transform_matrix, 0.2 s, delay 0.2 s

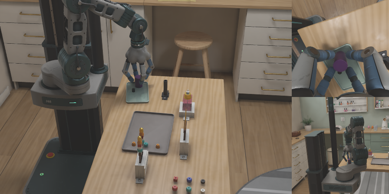R 27 366 850, 0 0 -100, 89 46 0, 45, tips 0 -31 157, 31 0 157, 0 33 157, -32 0 158. Base. Camera 1625 595 1791, -83 -10 -54, -11 99 -2
matrix: -0.460 0.888 -0.002 0.027 0.888 0.460 0.000 0.366 0.001 -0.002 -1.000 0.850; gripper: 0.045; thumb: 0.000 -0.031 0.157; index: 0.031 0.000 0.157; middle: 0.000 0.033 0.157; ring: -0.032 0.000 0.158
base: 0.000 0.000 0.000

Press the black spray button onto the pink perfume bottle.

matrix: -0.460 0.888 -0.002 0.027 0.888 0.460 0.000 0.365 0.001 -0.002 -1.000 0.864; gripper: 0.046; thumb: 0.000 -0.032 0.158; index: 0.032 0.000 0.157; middle: 0.000 0.032 0.157; ring: -0.033 0.000 0.158
